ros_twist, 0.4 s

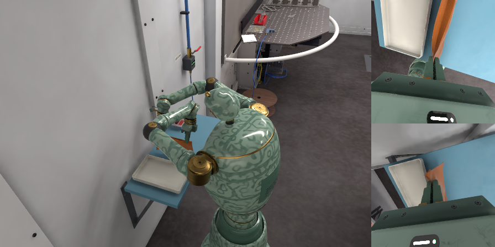R 562 28 949, 2 28 -96, 29 -92 -27, 3. L 396 -24 949, 1 27 -96, 30 -92 -25, 3. Base. Camera -419 832 2017, 54 -57 -62, -76 -65 -6

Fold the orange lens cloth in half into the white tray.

right_twist: {linear: {x: -0.061, y: 0.221, z: 0.009}, angular: {x: 0.35, y: 0.12, z: -0.01}}
right_gripper: {position: 0.000}
left_twist: {linear: {x: -0.060, y: 0.223, z: 0.008}, angular: {x: 0.34, y: 0.10, z: -0.01}}
left_gripper: {position: 0.000}
cmd_vel: {linear: {x: 0.000, y: 0.000}, angular: {z: 0.000}}
